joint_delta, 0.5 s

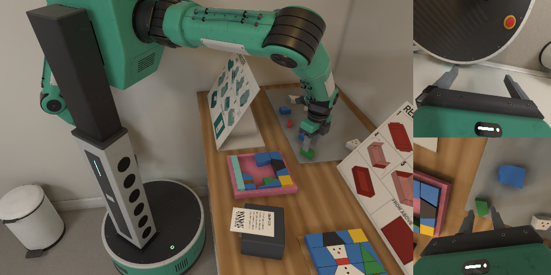R joints 57 106 -101 102 -90 46 -75, 255 -682 919, -1 0 -100, 94 -33 -1, 38. L joints -27 15 -26 66 1 -36 69, 85 241 467, -1 0 -100, -64 76 0, 110. Torso joints 781. Base. Camera -564 -813 1593, 63 45 -63, 55 -83 -5

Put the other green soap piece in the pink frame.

R491483486487498476504500 B500500500
